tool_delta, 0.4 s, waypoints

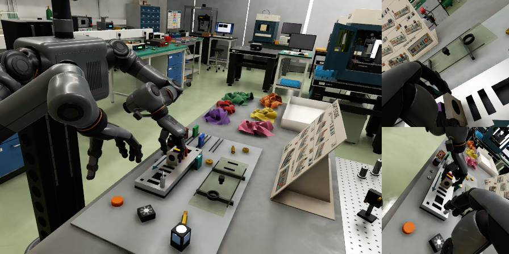R -171 360 562, -1 100 -1, 54 1 84, 96, tips 17 -13 122, 29 106 123, 6 107 125, -18 107 121. L -28 464 821, 1 100 1, -96 1 27, 23, tips 17 -19 123, 26 -73 125, 6 -45 64, -14 -43 57. Base. Camera 545, 3 40 92, 100 -7 0

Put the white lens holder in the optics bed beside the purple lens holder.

R500500500t500500500i500500500m500500500r500500500 L500500508499500500485t504481496i498519495m500500500r500500500 B500500499
